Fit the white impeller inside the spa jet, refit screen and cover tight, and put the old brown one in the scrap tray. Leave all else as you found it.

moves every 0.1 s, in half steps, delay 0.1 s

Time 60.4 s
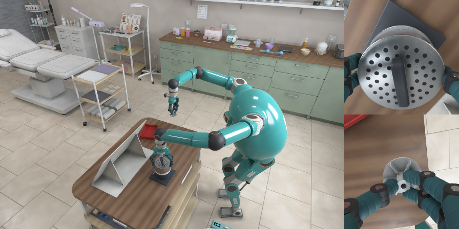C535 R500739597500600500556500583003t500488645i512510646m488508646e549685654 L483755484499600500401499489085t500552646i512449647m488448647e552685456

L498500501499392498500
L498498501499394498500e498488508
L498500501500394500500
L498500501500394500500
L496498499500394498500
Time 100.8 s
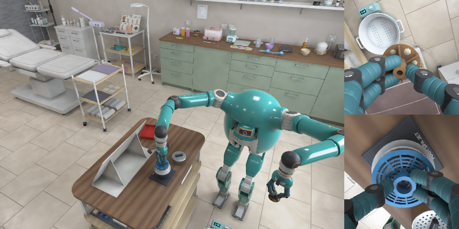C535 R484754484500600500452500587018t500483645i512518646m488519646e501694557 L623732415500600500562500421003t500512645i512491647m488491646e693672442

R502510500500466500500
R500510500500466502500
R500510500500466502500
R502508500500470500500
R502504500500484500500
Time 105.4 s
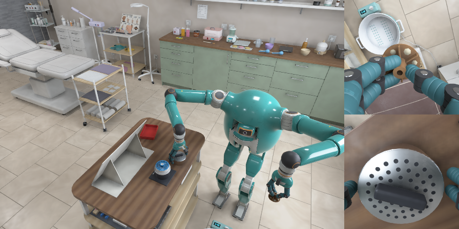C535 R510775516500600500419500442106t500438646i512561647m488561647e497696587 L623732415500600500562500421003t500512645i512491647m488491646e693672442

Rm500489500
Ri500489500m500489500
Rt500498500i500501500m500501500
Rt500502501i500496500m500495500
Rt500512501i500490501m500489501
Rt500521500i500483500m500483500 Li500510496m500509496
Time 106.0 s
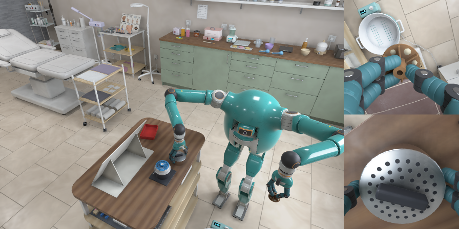C535 R510775516500600500419500442090t500446646i512553647m488553647e497696587 L623732415500600500562500421003t500512645i512491647m488491646e693672442

Ri500485500
R500492500t500524498i500482499m500481499
R500484500i500481499m500480499
R500478500
R500470500500498500500
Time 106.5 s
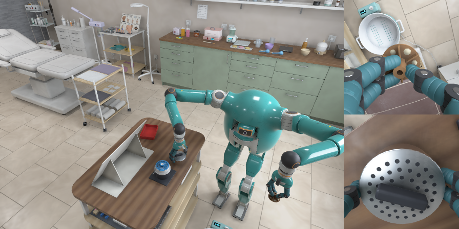C535 R510773516500600500419500442085t500448646i512550647m488551647e497695587 L623732415500600500562500421003t500512645i512491647m488491646e693672442

R499442498500490500500
R493416494500482500500
R484406482500478500500
R472410469500478500500e503470478
R458424451500478500500
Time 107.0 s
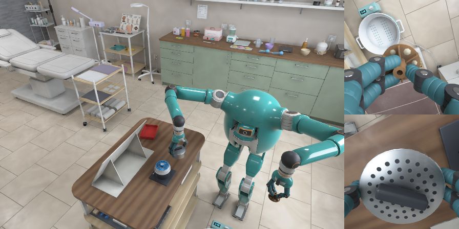C535 R508756514500600500426500433085t500448646i512550647m488551647e498690588 L623732415500600500562500421003t500512645i512491647m488491646e693672442

R447440438500478500500
R440460431502476500500
R435474427500476502500
R437494428500478502500
R441510435500480502500
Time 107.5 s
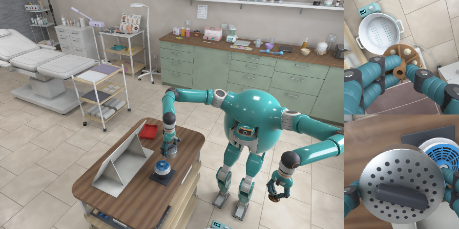C535 R494741497501600500443500418085t500448646i512550647m488551647e499688571 L623732415500600500562500421003t500512645i512491647m488491646e692671442

R456524451500484502500
R470532468500488502500
R485524486499494504500
hold
hold
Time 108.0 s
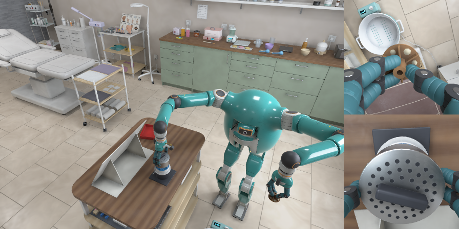C535 R484746485501600500454501411085t500448646i512550647m488551647e501692558 L623732415500600500562500421003t500512645i512491647m488491646e692671442

hold
R502510499
R504520499
R502522499
R500520500
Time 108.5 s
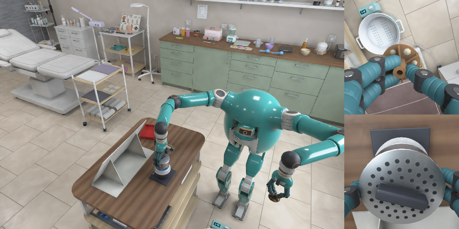C535 R484748485500600500454500411085t500448646i512550647m488551647e501693558 L623732415500600500562500421003t500512645i512491647m488491646e693671442

R500520500
R500522500
R500520500
R500516500
R500512500
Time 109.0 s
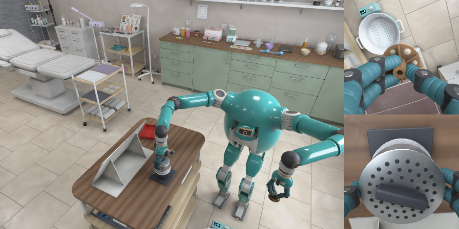C535 R484754485500600500454500411085t500448646i512550647m488551647e501696558 L623732415500600500562500421003t500512645i512491647m488491646e693671442

R500510500
R500506500
hold
hold
R500502502498546500500
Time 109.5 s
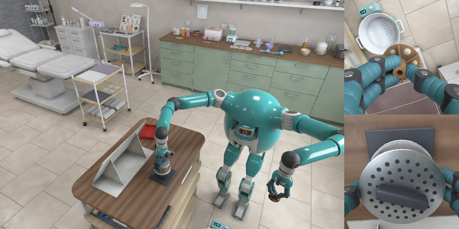C535 R485756485500600500454500411085t500448646i512550647m488551647e501697558 L623732415500600500562500421003t500512645i512491647m488491646e693671442

R500502502498590500500
R500502502500606498500e500492502
R500502502500608498500
R500502502500608500500
R500502502500608500500
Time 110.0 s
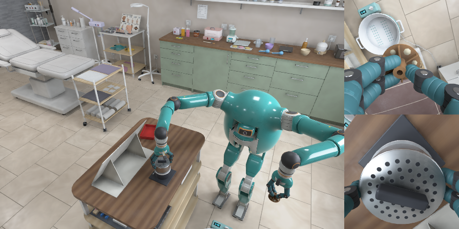C535 R484756485500600500403500475085t500448646i512550647m488551647e501696558 L623732415500600500562500421003t500512645i512491647m488491646e692672442

R501502502500608500500
R501502502500608498500
R501502502499608498500
R501502502499608498500
R501502502500608498500
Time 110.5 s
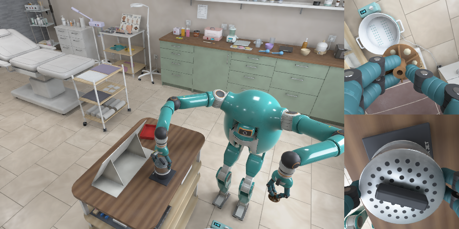C535 R484756485500600499428500569085t500448646i512550647m488551647e501696558 L623732415500600500562500421003t500512645i512491647m488491646e693672442

R503502503500608498500e500494498
R503502503499606498500
R504502501499608498500
R504502501499608498500
R504502501499608498500
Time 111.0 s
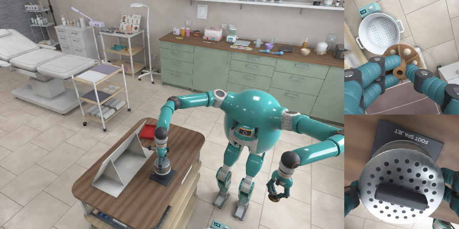C535 R484757485500600501521500598085t500448646i512550647m488550647e501695558 L623732415500600500562500421003t500512645i512491647m488491646e693672442

R504502501498608500500
R504502499498606500500
R502502499498606500500e501490504
R502502499498608500500
R502502499498608500500
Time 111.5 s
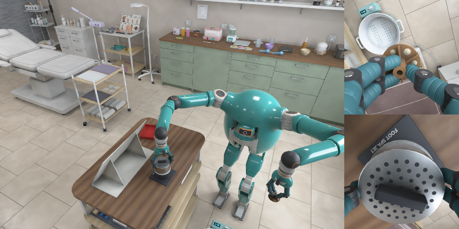C535 R484757485500600500594500534085t500447646i512550647m488550647e501694558 L623732415500600500562500421003t500512645i512491647m488491646e693672442

R502502499498608500500
R502502499498608500500
R500502498500606500500
R500502498500606500500
R500502498498608500500
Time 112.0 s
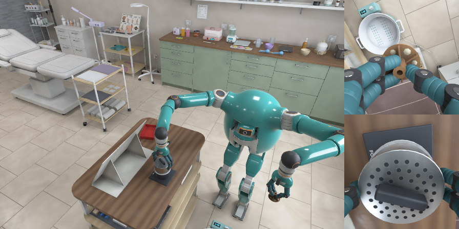C535 R484757485500600500579500438085t500447646i512550647m488550647e501693558 L623732415500600500562500421003t500512645i512491647m488491646e693672442

R500502500498608500500
R500502500500600498500
R500502500500562498500
hold
hold
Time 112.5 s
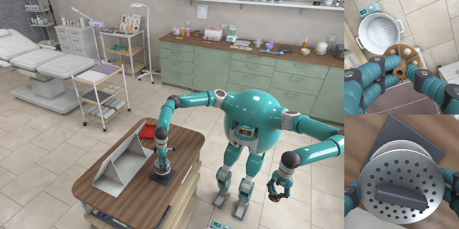C535 R485757485500600500513500401085t500447646i512550647m488550647e501693558 L623732415500600500562500421003t500512645i512491647m488491646e693672442

hold
R500502500500502500500t500512500i500491500m500490500
R500502500500504500500t500499500i500500501m500500501
Rt500499500i500502500m500502500
R500502500498496500500t500498500i500503500m500502500
R500502500500482500500t500497500i500503500m500503500e501492502
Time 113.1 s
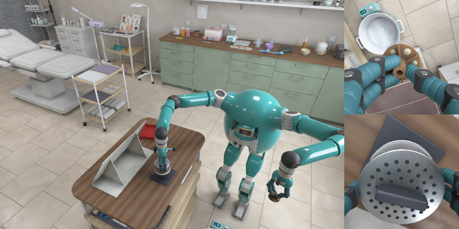C535 R485757485500600500510500401089t500445646i512551647m488552647e501693558 L623732415500600500562500421003t500512645i512491647m488491646e693672442

R500500500500462500500t500492500i500507500m500507500
R500498500500434502500t500494500
R498500501500412502500t500497500
R498500500500402500500
R500500500502400500500
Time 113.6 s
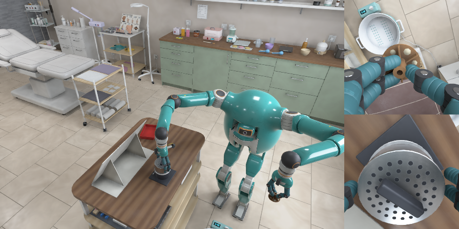C535 R484757485500600499555500416102t500439646i512558647m488559647e501692558 L623732415500600500562500421003t500512645i512491647m488491646e693672442

R502500500501398502500
R500500500500398502500
R498500500500400502500
R500500500500400500500
R502500500500400500500
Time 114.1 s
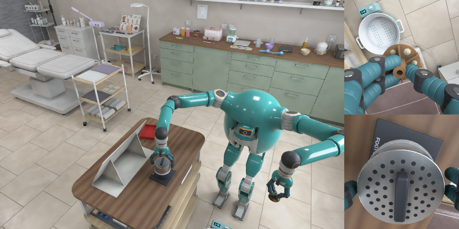C535 R484757485500600500600500497102t500439646i512559647m488559647e501694558 L623732415500600500562500421003t500512645i512491647m488491646e693672442

R500500500500400502500
R500500500501400502500
R500500500501400502500e500496498
R500500500500400500500
R500500500500400500500
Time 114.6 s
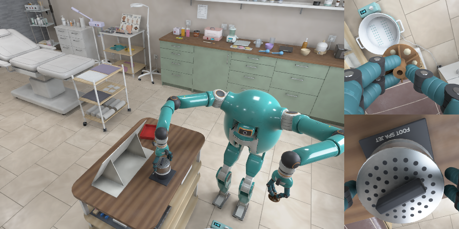C535 R485757485500600500568500574102t500439646i512559647m488559647e501694558 L623732415500600500562500421003t500512645i512491647m488491646e693672442

R500500500500398502500
R500500500500398502500
R498500500500400502500
R498500500502408500500
R500500500502442500500
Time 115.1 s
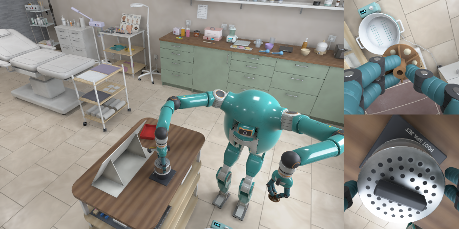C535 R484757485500600499470501595102t500439646i512559647m488559647e501695559 L623732415500600500562500421003t500512645i512491647m488491646e693672442

R502500500500480500500
hold
R500500500
R500500500500500500500t500505500i500497500m500497500
Rt500513500i500490500m500489500
Ri500490500
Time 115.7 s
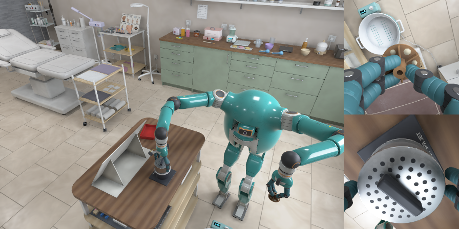C535 R484757485500600500446500584101t500440646i512558647m488559647e501696558 L623732415500600500562500421003t500512645i512491647m488491646e693672442

Ri500490500m500490500
Rt500500501i500499500m500500501
Rt500509501i500493501m500494501
Rt500519500i500486500m500487500
Rt500522499i500485500m500485500
R498502500500508500500t500524498i500481499m500482499
R498502500500544500500t500524498i500481499
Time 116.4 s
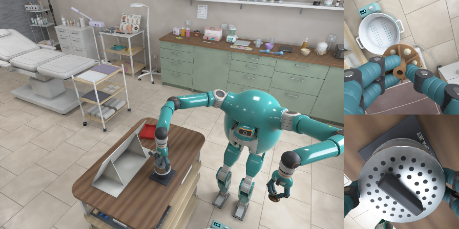C535 R485757485500600500446500584086t500448646i512551647m488550647e501696558 L623732415500600500562500421003t500512645i512491647m488491646e693672442

R498502500500584500500m500482499
R500502500500602500500e501492502
R500500500500604500500
R498502500500604498500
R500502502499606498500
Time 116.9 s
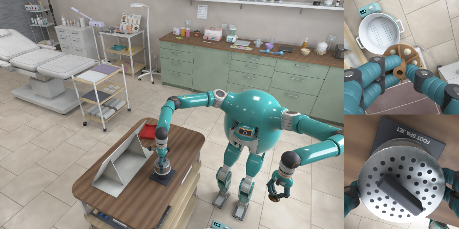C535 R485757485500600500506500600085t500448646i512551647m488550647e501695558 L623732415500600500562500421003t500512645i512491647m488491646e693672442

R500500502498606500500
R500500502500604498500
R500500502500604498500
R500502502500606500500
R500500502500606498500e502488500
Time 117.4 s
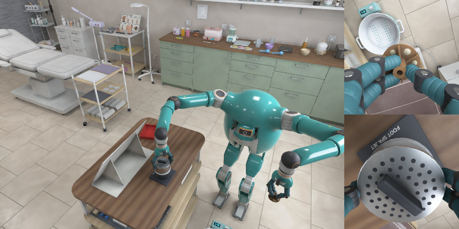C535 R484757485500600500591500541085t500447646i512550647m488550647e501695558 L623732415500600500562500421003t500512645i512491647m488491646e693672442

R501500502500604498500
R501500502500604498500
R501500502499606498500
R503500503499606498500
R503500503499604498500
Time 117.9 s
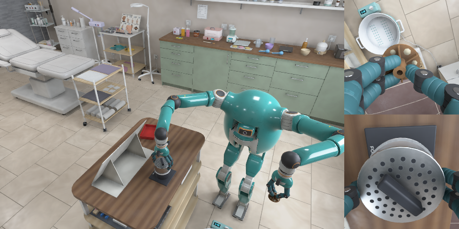C535 R484757485499600500584500445085t500447646i512550647m488550647e501693558 L623732415500600500562500421003t500512645i512491647m488491646e693672442

R503500503499604498500
R503500503499598496500
R504500501499560498500
R504500501499522498500
hold
